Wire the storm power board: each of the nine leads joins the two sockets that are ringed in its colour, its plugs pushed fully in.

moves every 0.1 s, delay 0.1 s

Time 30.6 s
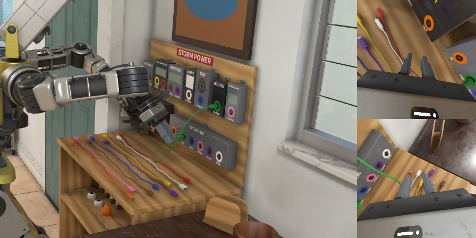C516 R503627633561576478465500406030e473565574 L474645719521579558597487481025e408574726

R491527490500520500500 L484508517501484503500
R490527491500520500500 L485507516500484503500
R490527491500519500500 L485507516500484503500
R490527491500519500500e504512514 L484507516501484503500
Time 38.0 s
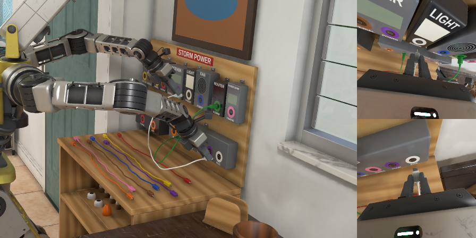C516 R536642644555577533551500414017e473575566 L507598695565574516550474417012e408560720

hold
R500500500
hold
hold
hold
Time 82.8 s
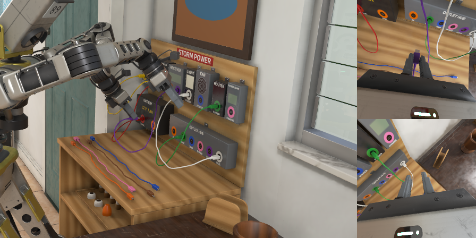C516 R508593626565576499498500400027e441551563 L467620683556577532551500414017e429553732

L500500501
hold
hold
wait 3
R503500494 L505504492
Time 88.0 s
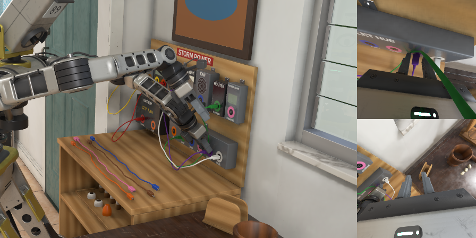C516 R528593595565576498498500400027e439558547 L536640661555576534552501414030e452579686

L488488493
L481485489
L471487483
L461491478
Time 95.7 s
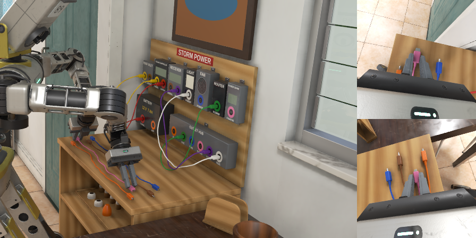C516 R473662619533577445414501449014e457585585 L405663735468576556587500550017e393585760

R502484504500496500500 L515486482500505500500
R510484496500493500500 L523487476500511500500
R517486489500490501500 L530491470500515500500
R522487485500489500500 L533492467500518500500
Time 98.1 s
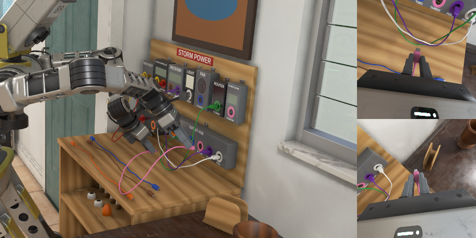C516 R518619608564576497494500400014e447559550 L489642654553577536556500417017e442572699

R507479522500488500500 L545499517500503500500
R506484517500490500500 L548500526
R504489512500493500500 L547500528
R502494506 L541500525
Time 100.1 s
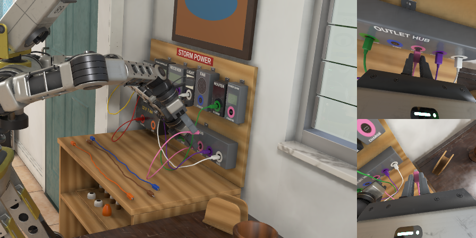C516 R521610618564576508512500401014e447556553 L525642672555576533551500414017e443579699

L511499507
L514499509
L515500509501500497500
L515500509
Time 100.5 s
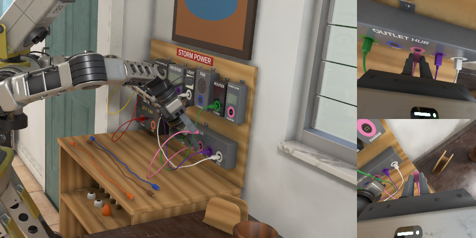C516 R520610617564576508512500401014e447556553 L527642673554577533551500414017e443580698

hold
hold
R497501498 L510499506
R491500494 L508499505501500497513
R483499490e490493485 L505499503
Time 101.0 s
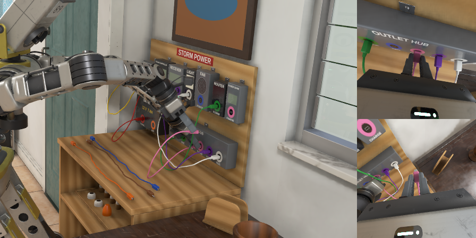C516 R519610617564576508512500401014e447556552 L527642673554577533551500414017e443580698

R478498487e488493482 L498502499
R479497488e489495484 L493498496
R485499492 L493494496
R493500497500500501500 L491490494
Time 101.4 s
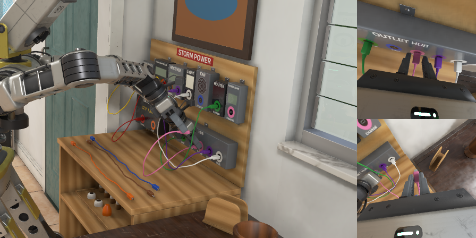C516 R512609612564576508512500401014e443554545 L527641673556576534551500414030e443579699

R498500499 L485485491
L474486486
L465490481
L459493477
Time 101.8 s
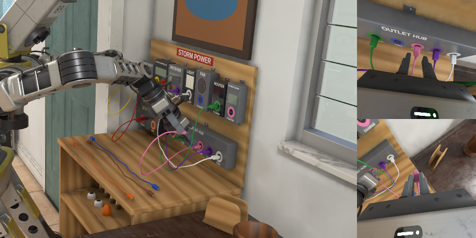C516 R510609611564577508512500401014e442554544 L520636669557575534551500414030e442574701

L456495475
L455495475
L455495475
L455495474
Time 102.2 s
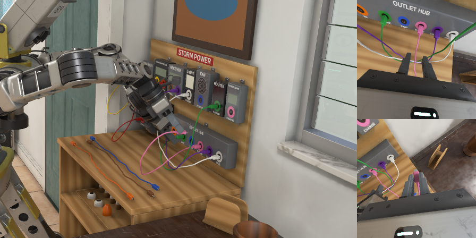C516 R510609611564577508512500401014e442554544 L503633658557575533551500414030e441569702

L457496475
L466497481
L477498487
L489499493
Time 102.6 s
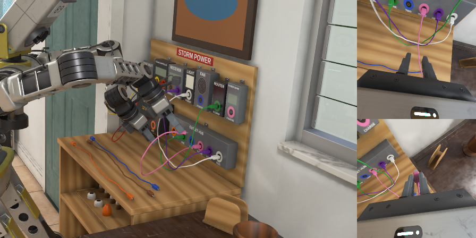C516 R510609611564577508512500401014e442554544 L485631648557575533551499414030e441566697

L496500498
hold
hold
B500500501
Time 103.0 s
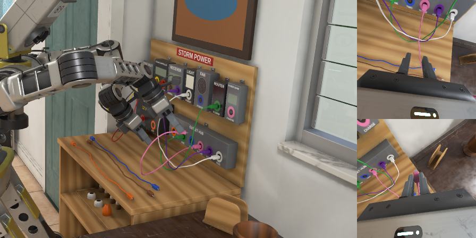C516 R510609611564577508512500401014e442554544 L482631646557575533551500414030e441565695

B500500509
B500500523
B500500539
R500500502 L500500501 B500500553
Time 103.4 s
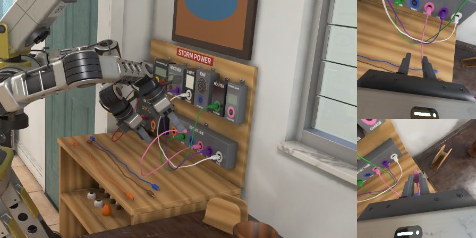C516 R511609618563577511517500401014e444554546 L482631652555575536555500416030e439565698

L500500501 B500500564
L500500501 B500500569
R500499501 L500500501 B500500570
B500500567
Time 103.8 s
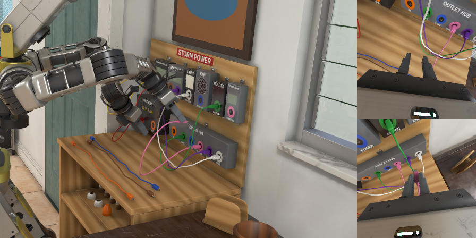C516 R511609646560577522535500406014e458554562 L476631674547575546570500428030e427565710

B500500559
R500500499 B500500548
B500500533
L500500499 B500500516
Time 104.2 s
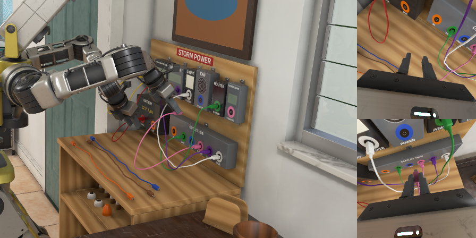C516 R506609670556577532550500413014e469554580 L467631692539575553581500441030e412565720

R501500498 L501500498
hold
hold
hold
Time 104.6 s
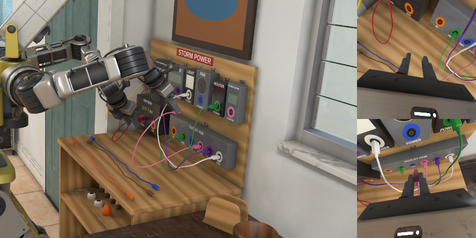C516 R506609672555577533551500414014e471554583 L467631693538575553581500442030e409565721

hold
hold
hold
hold
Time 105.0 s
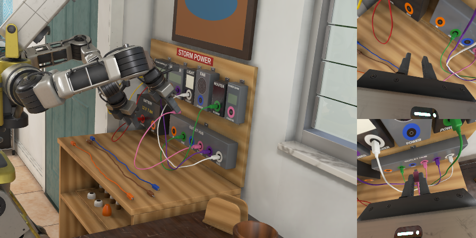C516 R506609672555577533551500414014e471554583 L467631693538575553581500442030e409565721

hold
hold
R499498491
R497497481
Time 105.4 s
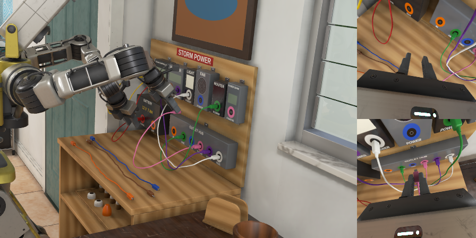C516 R506609672555577533551500414014e471554583 L467631693538575553581500442030e409565721

R495494467
R496492458
R504491455
R514491457
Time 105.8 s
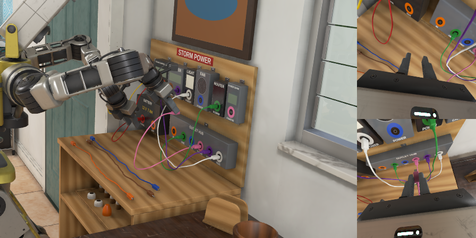C516 R505606657555576533551500414014e468555570 L467631693538575553581500442030e409565721

R524490461
R532490466e490508477
R538491474e495504489
R543491482e501502500
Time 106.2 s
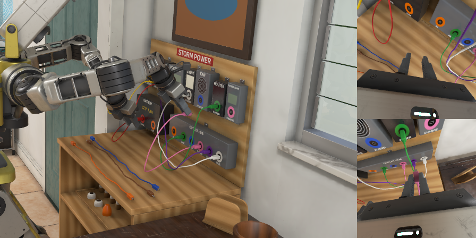C516 R517602641555577533551500414014e464560555 L467631693538575553581500442030e409565721

R546493489e506501509
R546494494e508499515
R538496500
R529497504
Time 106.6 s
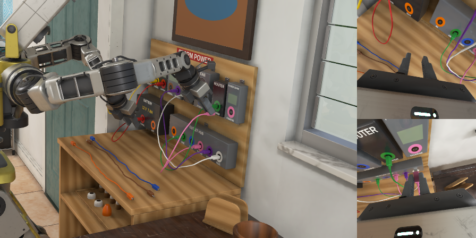C516 R536599638555577533551500414014e465560558 L467631693538575553581500442030e409565721

R517498505
R508499504
hold
hold
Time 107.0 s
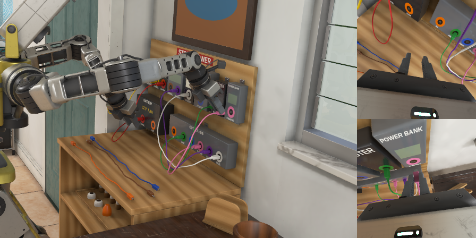C516 R542598640555577533551500414014e468560564 L467631693538575553581500442030e409565721

R500500500
hold
R501500500
R504500502500500501500
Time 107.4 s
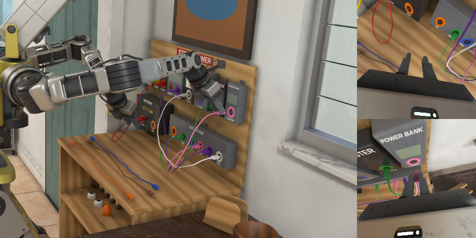C516 R542598640555577533551500414014e468560564 L467631693538575553581500442030e409565721

R507500505499500501500
R509501507499499501500
R510500507499500501500
R511500506
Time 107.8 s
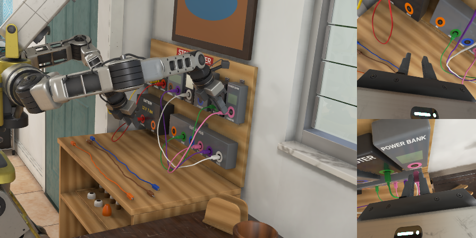C516 R545599642554578532552500414014e469560568 L467631693538575553581500442030e409565721

R509500505500500500500
R509500505
R511500506
R512501506501500498500
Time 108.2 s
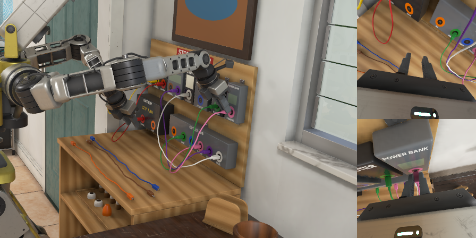C516 R548598643552579532552500414014e471560572 L466631693539575553581500442030e409565721

R513501507
hold
R512500506
R512500506502500496500
hold
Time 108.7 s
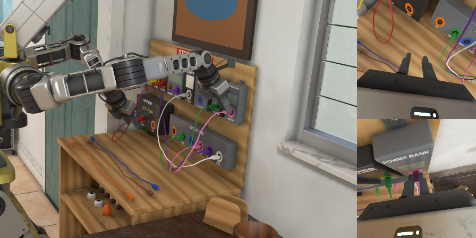C516 R548598644552580531552500414013e471560574 L466631693539575554581499442030e409565721

hold
R510500505 L498503502500498500500
R508500504502500496513 L492505504500495500500
R505500503 L485507506500492501500
R501502500 L480508507499489501500
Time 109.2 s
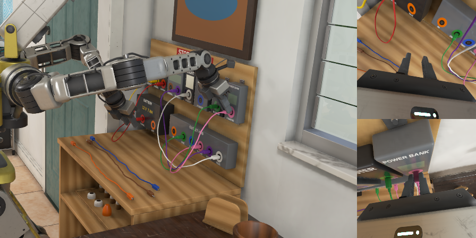C516 R549598644553579532552500414022e471560574 L464631693537575555583499445030e409565721

R495499497 L476507505499488500500
R493493495 L476507505500488500500
R488487492 L476507506500488500500
R482485489 L476507506500487500500e500498499
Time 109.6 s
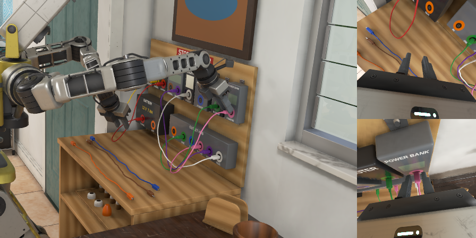C516 R548597643554577532552500414026e471560571 L455635696527576559591499459030e409567723

R471488485500501500500e487493474 L475507506500488500500e499493498
R463494481500503501500e484496468 L476506506500488500500e499496500
R461503481500508501500e484500470 L477508509500488501500e498501505
R462511483500513500500 L480509513500487501500e497499505
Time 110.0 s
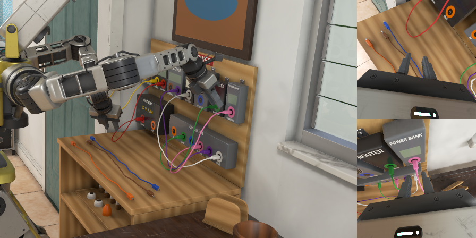C516 R537592637555577532550500413026e466558560 L445638698517576563597499476030e409566723

R463517484500516500500 L482510515500487500500e496495505
R464518485500518500500 L483509516500488500500e495496507
R465519485499519501500 L483510516500488500500
R465519486499519501500 L483510517499488500500
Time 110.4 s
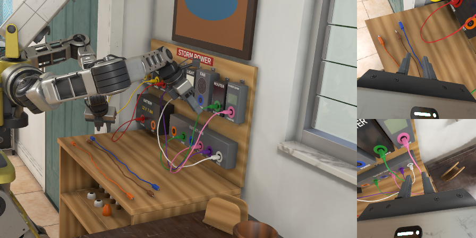C516 R521598629561577519530500405026e461559552 L436642704504576565600499494030e407565725

R464519486500519500500 L483510516499488500500
R463519486500519500500 L484510516500488501495
R464521487500519501500 L486510517500488501500
R466523489500519501500 L488510518500488500500
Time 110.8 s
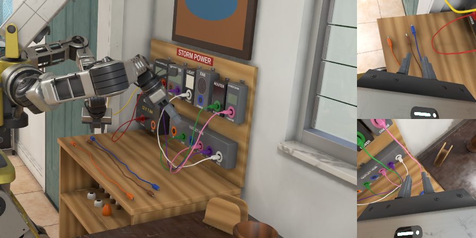C516 R506606623564577501502500400026e461559551 L429646711492576564599499512025e404568731

R469527493500519500500e510493519 L492509519500488500500
R472531497500519500500 L497509520500488500500
R474533499500519500500 L500509522500488500500
R475535500500519500500 L500509522500488500500
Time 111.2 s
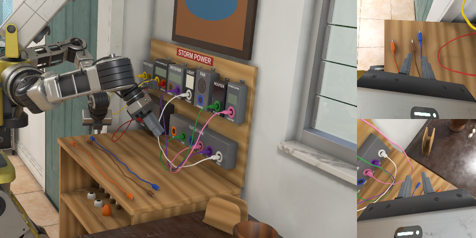C516 R492617619562577484475500403026e465558558 L425650719481576562595500530025e401571736

R475535501500519500500 L500508521500488500500
R476534502500519501500 L499508521500488500500
R485533507500519500500 L498509522500490500500
R496532512500519500500 L496509521500493500500
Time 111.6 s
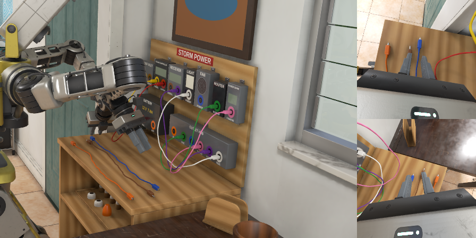C516 R482632619555577467449499414026e472561574 L425654728470576557588500547025e398574740

R506531517501519500500e509517537 L495508516500496500500
R511531520501518500500 L495506511
R514530521500518500500 L497503507
R514529519500517500500 L498502504
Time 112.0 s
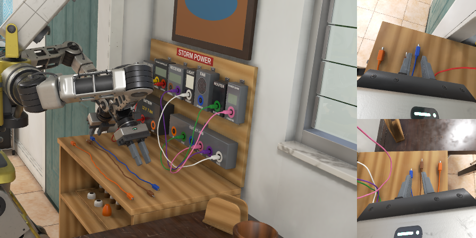C516 R483646626544577453427500431026e476568591 L423657735466576555585500553025e394575743

R514524509501512500500
R512518498501507500500
R509510494
R505505495
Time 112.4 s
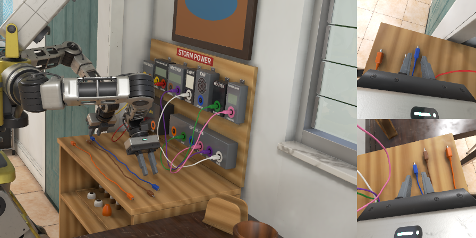C516 R488656630534577446416499446026e476576599 L422658736466576555585500553025e394576743

hold
hold
hold
R501505498 L500505501
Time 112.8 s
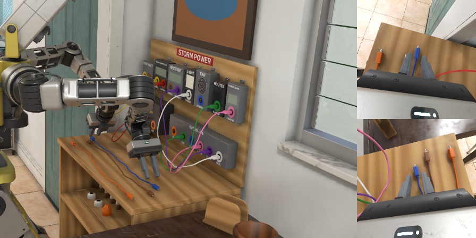C516 R489657629534577446415500447026e477577598 L422658736466576555585500553025e394576743

R502512496500498499500 L500510503
R504515494 L499513505
R505513493500498500500 L497513507499500500500
R506510491 L495509509
